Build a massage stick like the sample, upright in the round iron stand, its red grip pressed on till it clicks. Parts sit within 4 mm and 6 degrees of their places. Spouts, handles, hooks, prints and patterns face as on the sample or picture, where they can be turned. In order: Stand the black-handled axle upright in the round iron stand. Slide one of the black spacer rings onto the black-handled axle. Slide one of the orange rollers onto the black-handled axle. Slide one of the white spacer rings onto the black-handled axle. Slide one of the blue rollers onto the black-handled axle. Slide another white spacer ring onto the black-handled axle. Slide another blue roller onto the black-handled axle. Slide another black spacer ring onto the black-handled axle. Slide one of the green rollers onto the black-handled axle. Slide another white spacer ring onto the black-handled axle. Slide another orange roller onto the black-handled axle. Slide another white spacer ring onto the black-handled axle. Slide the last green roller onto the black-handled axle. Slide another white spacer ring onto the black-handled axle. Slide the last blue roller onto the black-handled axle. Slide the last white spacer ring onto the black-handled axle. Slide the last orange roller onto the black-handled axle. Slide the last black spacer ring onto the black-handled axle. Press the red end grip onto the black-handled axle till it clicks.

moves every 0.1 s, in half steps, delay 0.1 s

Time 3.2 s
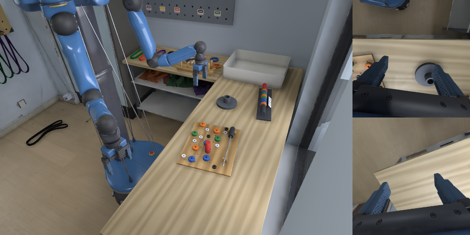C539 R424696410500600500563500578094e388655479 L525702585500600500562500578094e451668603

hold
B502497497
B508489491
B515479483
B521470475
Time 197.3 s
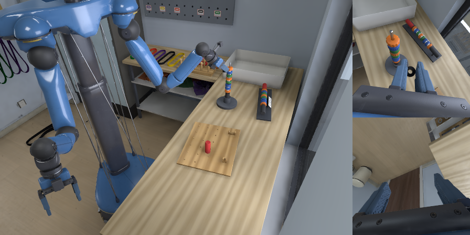C539 R382693363511593464578515561094e358683448 L562670567563571532546500411021e468684552

L522480571
L518488548
L511492525
L502498506
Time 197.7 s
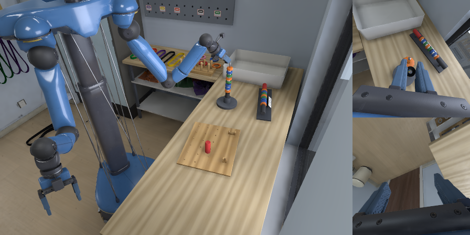C539 R383693363511593464578515561094e358683448 L568665583562571534549500413021e475680559

hold
hold
L514500509
L526502517
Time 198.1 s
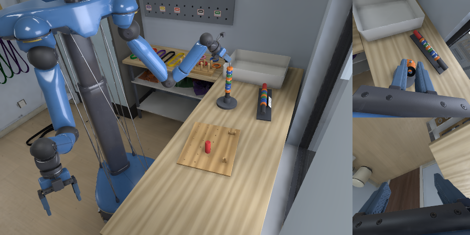C539 R382693363511593464578515561094e358683448 L568665584562570534549500413021e476680559

L527506516
L522506513
L512508508
L504508502
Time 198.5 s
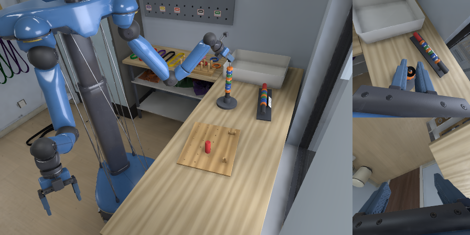C539 R383693363511593464578515561094e358683448 L574667587562571534549500413021e478678560

L500512500
L499516498
L500528500
L500536500
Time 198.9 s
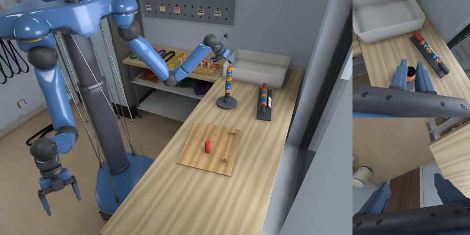C539 R382693363511593464578515561094e358683448 L574670587562570534549500413021e476680560

L498532501
L498524501500500500513
L500512500
L500504500
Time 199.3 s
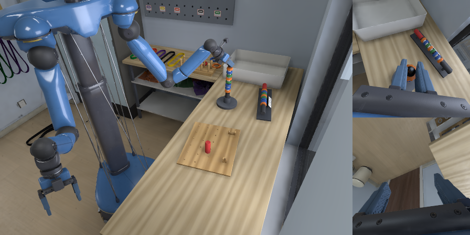C539 R382693363511593464578515561094e358683448 L574677587562570534549500413021e473681560

hold
hold
hold
L479488489
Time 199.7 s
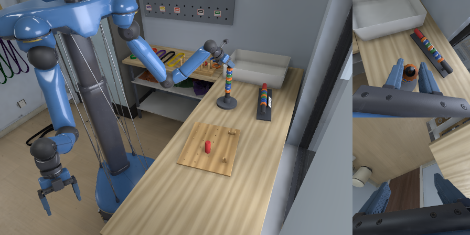C539 R382693363511593464578515561094e358683448 L574677587562570534549500413034e473681560

L458478473
L444484448
L440496428502500499506
L446510414
